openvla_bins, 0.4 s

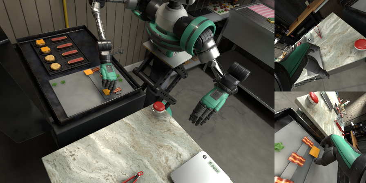R -158 -20 1095, -33 73 60, 56 66 -50, 36, tips 15 12 125, 15 82 125, 7 43 74, -10 40 66, -21 39 60. L 269 90 873, -14 68 72, 76 -40 52, 96, tips 15 12 123, 21 -106 124, 4 -106 125, -13 -107 122, -28 -104 102. Base. Camera 848, 14 -68 -72

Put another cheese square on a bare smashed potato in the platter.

127 137 138 128 128 128 94 128 128 128 128 128 128 128 128 128 128 128 128 128 128 128 128 128 128 128 128 128 255 128 128 128 128 128 128 128 128 128 128 128 128 128 128 128 128 128 128
